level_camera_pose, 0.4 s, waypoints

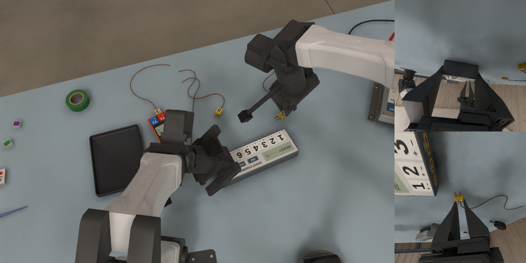R 155 789 498, 28 94 19, -62 3 78, 15. L -13 797 345, 65 71 28, -40 0 92, 70. Camera 1670, -7 87 49, 100 8 0
R539697375528594519438503578015 L497699336565571528460500592070

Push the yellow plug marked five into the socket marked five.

R539696374528594519437503578005 L497699336565571528460500592060
